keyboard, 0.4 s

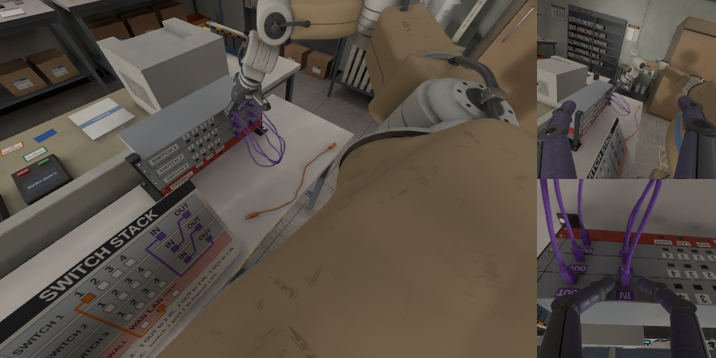R -107 398 539, -39 87 31, -63 0 -78, 27, tips 0 -23 146, 0 22 146. L -346 90 -15, 48 7 88, 85 -30 -44, 126, tips 0 75 146, 0 -74 147. Base. Head -50 56. Camera 1415, 0 83 56, 100 0 0

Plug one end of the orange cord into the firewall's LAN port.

R> d24 r20 s43 q8
